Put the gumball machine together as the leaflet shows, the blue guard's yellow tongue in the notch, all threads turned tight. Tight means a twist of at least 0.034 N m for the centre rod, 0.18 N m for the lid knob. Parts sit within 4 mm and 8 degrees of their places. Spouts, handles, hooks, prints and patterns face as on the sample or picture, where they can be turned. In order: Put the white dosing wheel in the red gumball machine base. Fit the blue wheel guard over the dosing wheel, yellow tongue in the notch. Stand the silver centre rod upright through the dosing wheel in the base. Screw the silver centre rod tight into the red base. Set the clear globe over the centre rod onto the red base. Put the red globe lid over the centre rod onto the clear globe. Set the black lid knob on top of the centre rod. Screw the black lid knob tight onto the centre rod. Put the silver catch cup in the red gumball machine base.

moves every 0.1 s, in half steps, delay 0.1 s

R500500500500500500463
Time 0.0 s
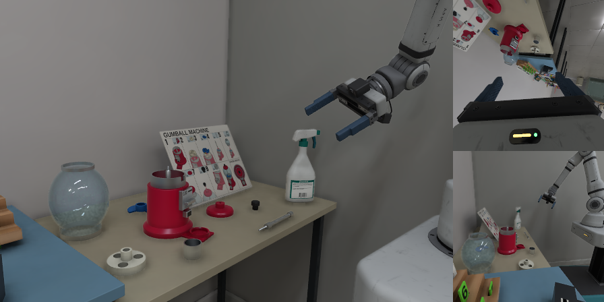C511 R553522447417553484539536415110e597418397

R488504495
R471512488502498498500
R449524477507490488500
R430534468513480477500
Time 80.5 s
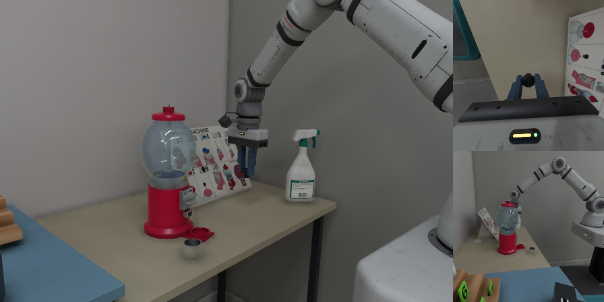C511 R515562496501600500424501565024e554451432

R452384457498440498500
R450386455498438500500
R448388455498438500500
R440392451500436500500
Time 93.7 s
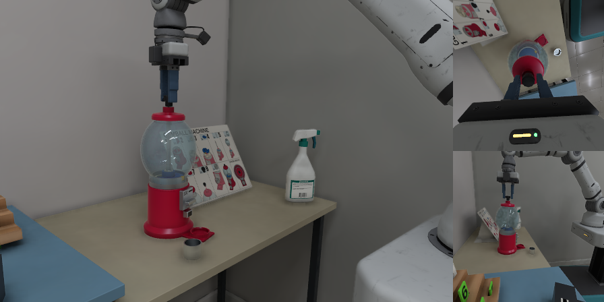C511 R466513464500600499562499422033e539442407

R500500500500380502500
R502500500500378502500
R500500500502380500500
R500500500502380500500
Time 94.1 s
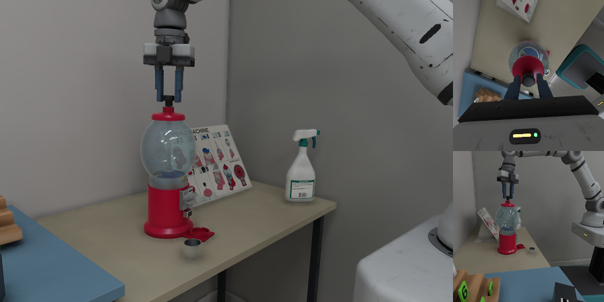C511 R466513464500600499600500494033e539442407

R500498500502380500500
R500498500500380502500
R500498500500380502500
R500500500500378500500
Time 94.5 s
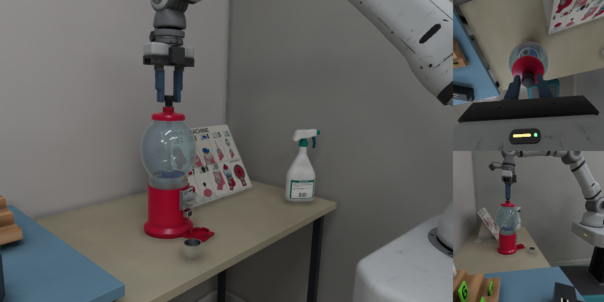C511 R466513464500600499571501570033e538442407

R502500500502378500500
R500500500502380502500
R500498498500380502500
R500500500500380500500
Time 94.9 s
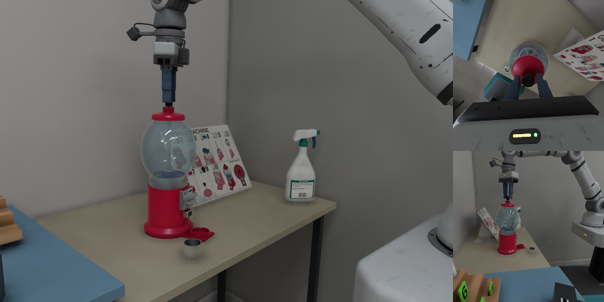C511 R466513464500600499495501600033e539442407

R500500500502380500500
R502500500502380502500
R502498500500380502500
R500500500500380500500
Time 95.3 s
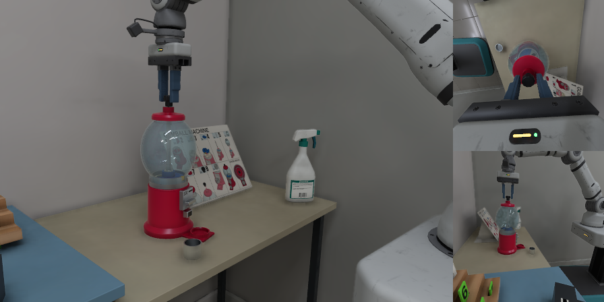C511 R466513464500600499423501564033e539442407

R498500500502378500500
R500500498502378502500
R502498500500380502500
R502500500500388502500
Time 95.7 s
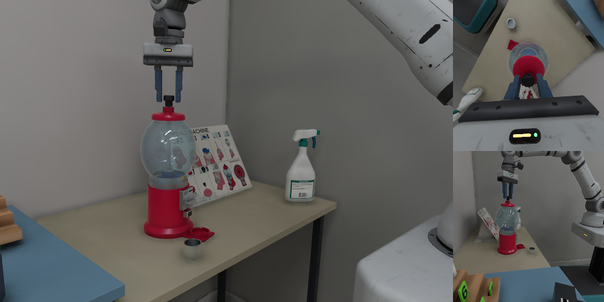C511 R466513464500600499401500485033e538442407

R500500500500426500500
R500500500500468500500
hold
R500500500500500500479
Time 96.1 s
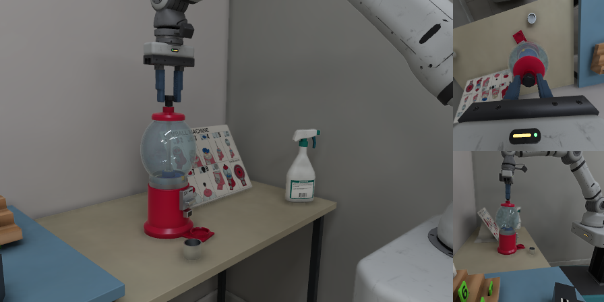C511 R466513464500600499423500436033e538442407

hold
hold
hold
hold
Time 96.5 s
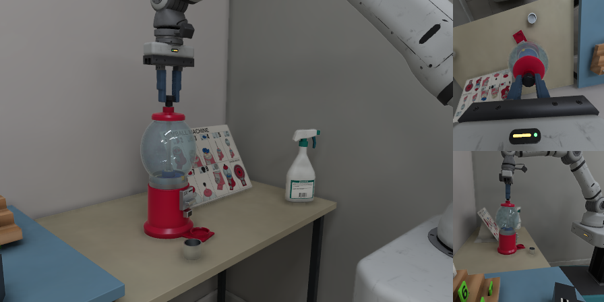C511 R466513464500600499423500436025e538442407

hold
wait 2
R500500500500548500500
R500500500500594500500
R500500500500618500500
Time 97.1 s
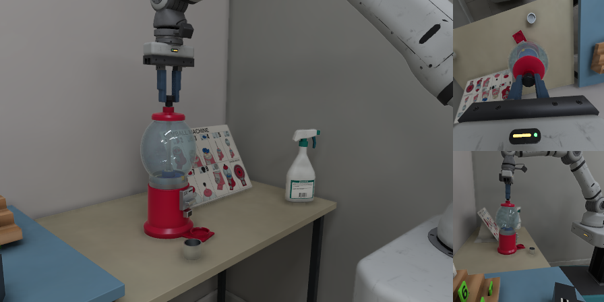C511 R466513464500600499417500444024e538442407

R500500500500620500500
R500500500498620498500
R500500500498620498500
R500500500498620498500
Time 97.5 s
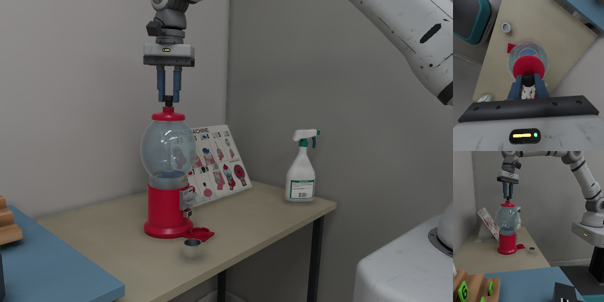C511 R466513464500600499403500524024e538442407

R500500500498620498500
R500500500498620498500
R500500500498622498500
R500500500498622498500
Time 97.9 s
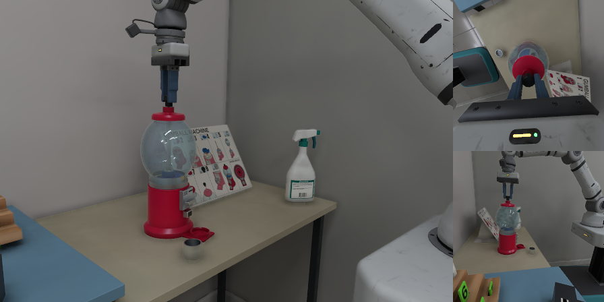C511 R466513464500600500452500588024e539441407

R500500500498620498500
R500500500496620500500
R500500500496620500500
R500500500498620500500
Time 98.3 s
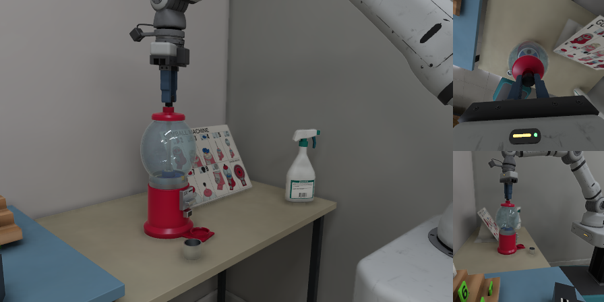C511 R466514464500600500533500594024e539441407

R500500500498620500500
R500500500498622500500
R500500500498622500500
R500500500498620500500
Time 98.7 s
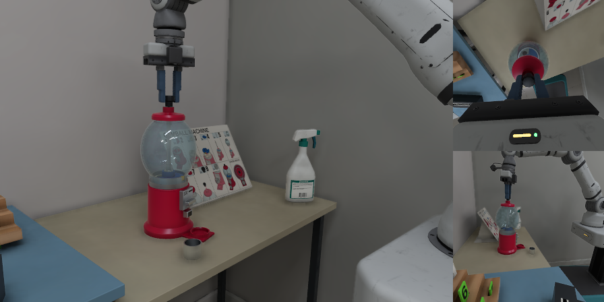C511 R466514464501600500592500538024e538442407

R500500500498620500500
R500500500498620500500
R500500500500620500500
R500500500500620500500
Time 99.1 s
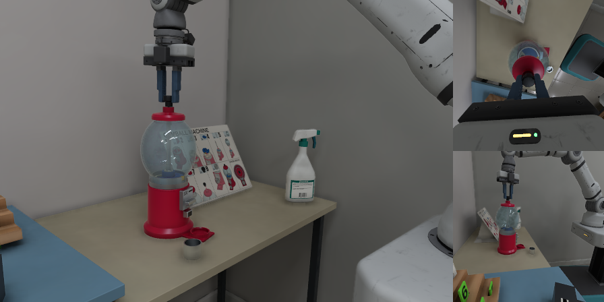C511 R466514464500600499590499457024e538442407

R500500500498622498500
R500500500498622498500
R500500500498620498500
R502500500498620498500
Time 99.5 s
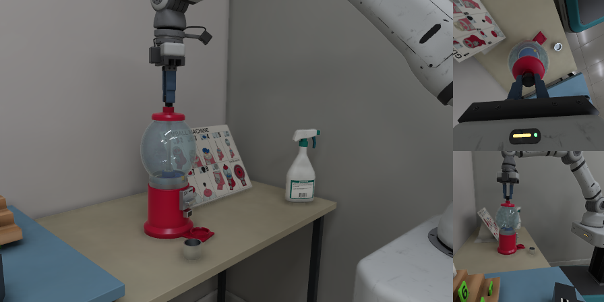C511 R466514464500600499528499404024e538442407

R502500500498612498510
R500500500498574500500
R500498500498532500500
hold
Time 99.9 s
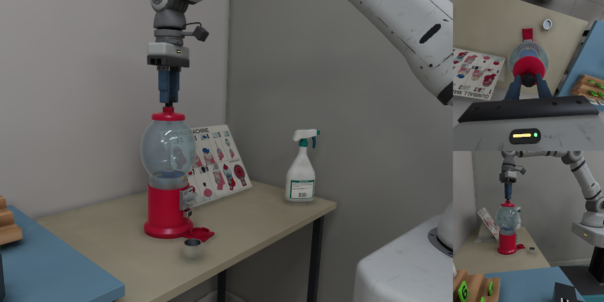C511 R466514464500600499458499409034e538442407

R500500500500492500500
R500500500500452500500
R500500498500410500500
R500500498502386502500
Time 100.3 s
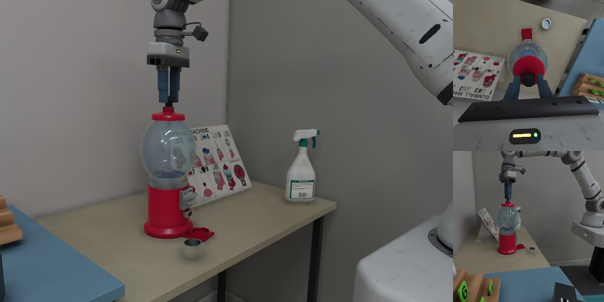C511 R466514464500600499466499406034e538442407

R502500500502380502500
R502498500500378502500
R500498500500380500500
R500500500500380500500
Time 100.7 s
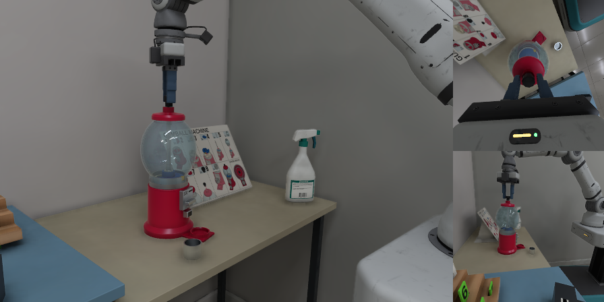C511 R466514464500600499545499411034e539442407

R500500500502380502500
R500500500500380502500
R500500500500380502500
R500500500502380500500
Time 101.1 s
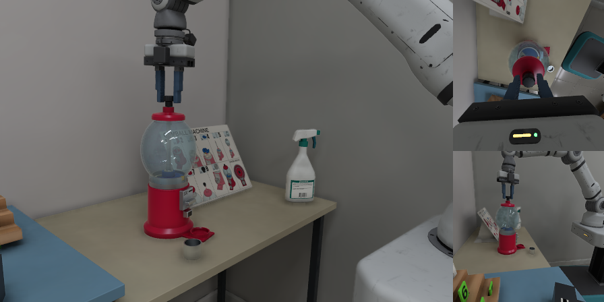C511 R466514464500600499596500473034e539442407

R502500500502380500500
R500498498502378500500
R500498500500378502500
R500500500500380502500
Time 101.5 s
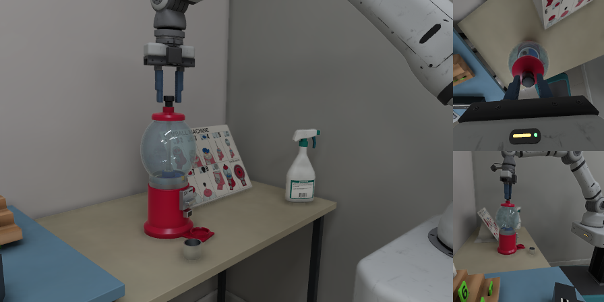C511 R466514464500600499584500554034e538442407

R500500500500380502500
R500500500502380500500
R500498500502380500500
R500498500502380500500
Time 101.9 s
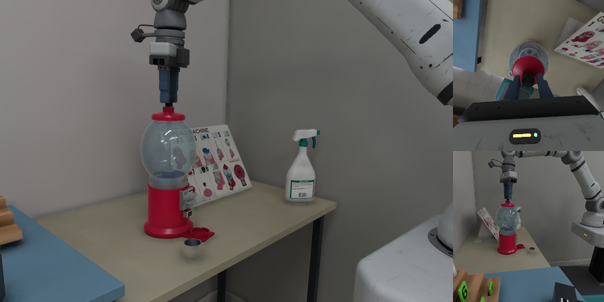C511 R466514464500600499517501599034e538442407

R500498498500380502500
R500500498500380502500
R502500500500380502500
R502500500502380500500
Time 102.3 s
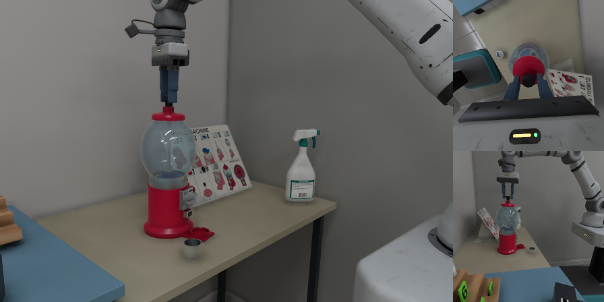C511 R466514464500600499438501579034e538442407

R500500500502380500500
R500500500502378502500
R500500500500378502500
R502498500500380502500
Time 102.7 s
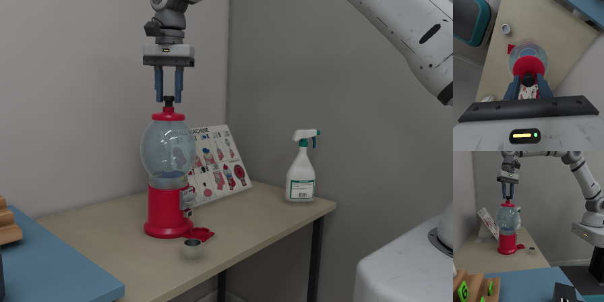C511 R466514464500600499400500507034e538442407

R500498500502388500500
R500500500502426500500
hold
hold
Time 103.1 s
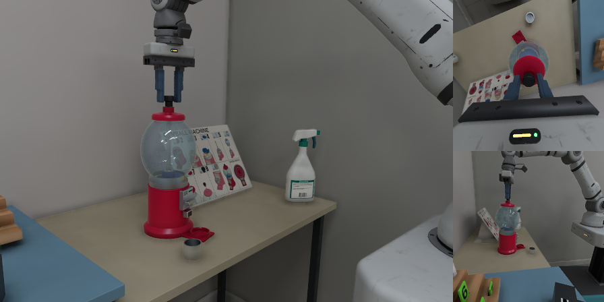C511 R466514464500600499421500439034e538442407

R500498500500500500478
hold
hold
hold
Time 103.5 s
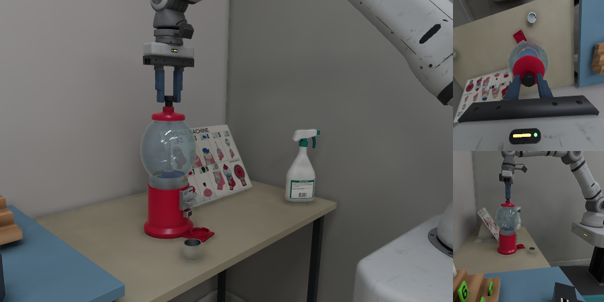C511 R466513464500600499422500437029e538442407

hold
hold
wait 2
R500500500498546500500
R500500500498592500500
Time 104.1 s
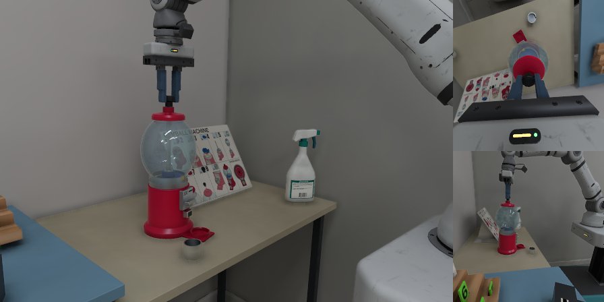C511 R466514464500600499421500438024e538442407

R500500500498618500500
R500500498500620500500
R500500498500622500500
R500500500498620500500
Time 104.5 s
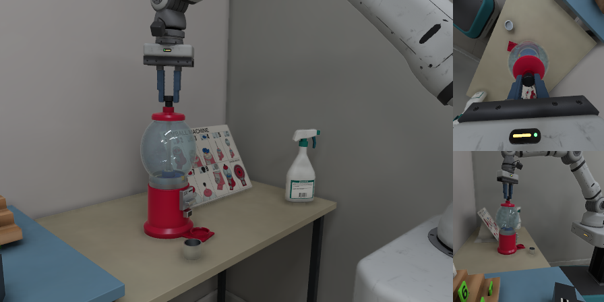C511 R466514464500600499401500514024e538442407

R500500500498620500500
R500500500498620498500
R500500500498620498500
R500500500498620498500
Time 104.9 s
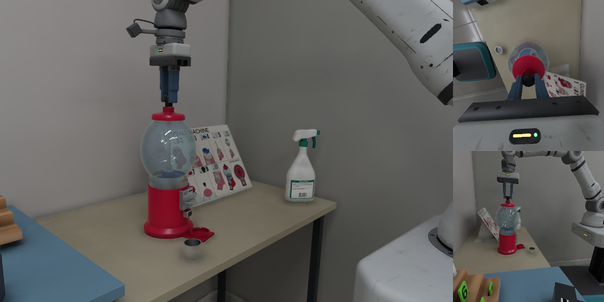C511 R466514464500600499444500583024e539442407

R500500500498620498500
R500500500498620498500
R500500500498622500500
R500500500498622500500
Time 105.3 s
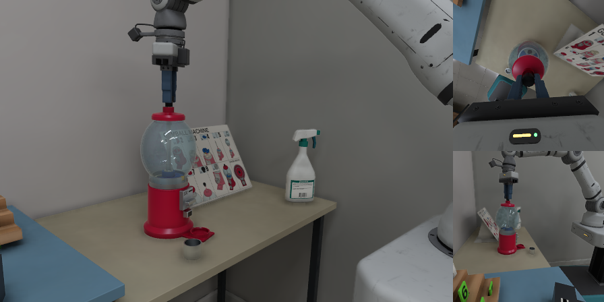C511 R466514464500600500523500597024e539442407

R500500500498620500500
R500500500498620500500
R500500500498620500500
R500500500498620500500
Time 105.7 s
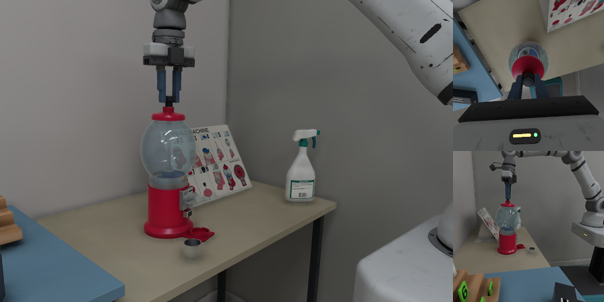C511 R466514464500600500588500548024e538442407

R500500502498620500500
R500500502498620500500
R500500502500620500500
R500500500500622500500
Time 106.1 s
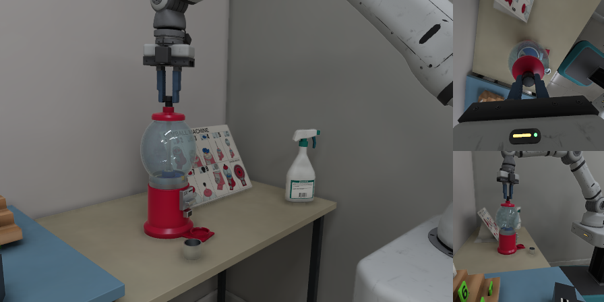C511 R466514464500600499594499467024e538442407

R500500500500622498500
R502500500500620498500
R502500500498620498500
R502500500498620498500
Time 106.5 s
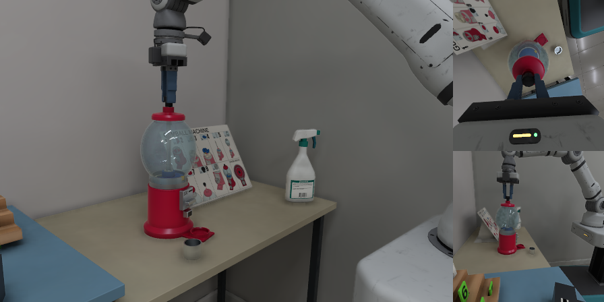C511 R466514464500600500538500408024e538442407

R502500500498620498500
R502500500498612498510
R502500500498574500500
R502500500498532500500
